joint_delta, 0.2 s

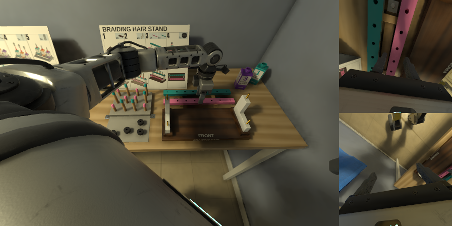R joints 107 56 -80 132 -66 101 -101, 295 -187 291, 0 0 -100, 0 100 0, 110. L joints 67 31 -74 72 70 -87 -12, 531 189 51, 0 0 -100, -79 -62 0, 46. Torso joints 465. Base. Head 37 53. Camera 100 45 490, 49 36 -79, 60 -80 0

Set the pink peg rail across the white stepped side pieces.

L500501498504496501503500 B500500500
